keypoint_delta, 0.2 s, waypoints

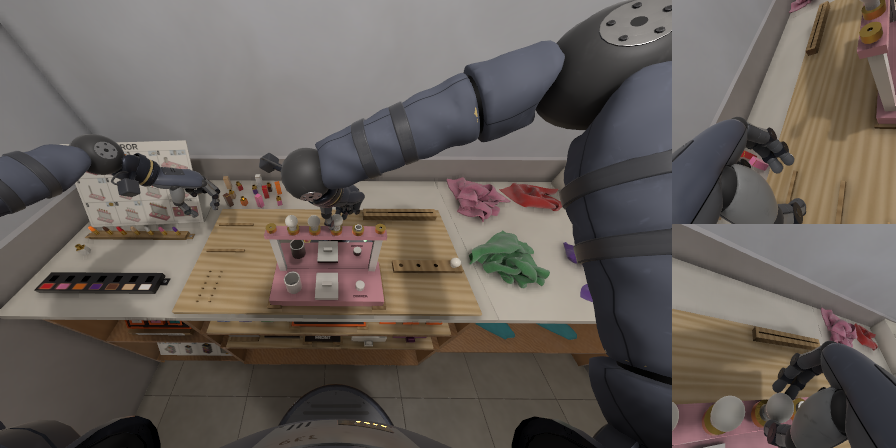R 1 385 363, 0 100 0, 54 0 84, 27, tips 15 25 124, 24 68 125, 6 67 125, -10 43 56, -22 42 51. L -356 421 434, 0 100 1, -77 0 -64, 35, tips 16 -22 124, 23 -72 125, 6 -72 125, -10 -40 66, -21 -39 59. Base. Head 0 48. Camera 1454, 0 74 67, 100 0 0

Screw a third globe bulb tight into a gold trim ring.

R501499500519501497482501502t500501500i500500500m500499500r500500500l501499501 L501500500503499503496499497t500500500i500500500m500501500r500500499l500500500 B500500500
